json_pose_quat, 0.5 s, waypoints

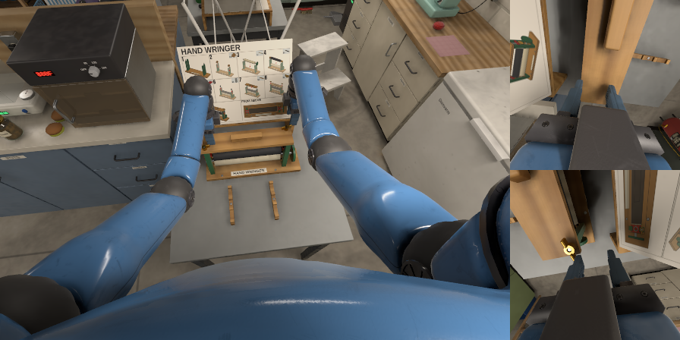R 686 -226 231, 0 1 -100, 100 -2 0, 46. L 632 93 232, 0 0 -100, -100 2 0, 45. Base. Head -7 62. Camera 96 -9 930, 47 -6 -88, -12 -99 0
{"right": {"position": [0.686, -0.226, 0.231], "rotation": [0.001, -0.713, -0.701, -0.003], "gripper": 0.046}, "left": {"position": [0.632, 0.093, 0.232], "rotation": [0.000, 0.700, -0.715, 0.000], "gripper": 0.045}, "base": [0.000, 0.000, 0.000], "head": [-0.120, 1.077]}

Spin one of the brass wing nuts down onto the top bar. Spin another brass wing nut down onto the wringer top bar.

{"right": {"position": [0.656, -0.206, 0.231], "rotation": [0.000, -0.711, -0.703, -0.003]}, "left": {"position": [0.602, 0.114, 0.231], "rotation": [0.000, 0.699, -0.715, 0.000]}, "base": [0.000, 0.000, -0.001]}
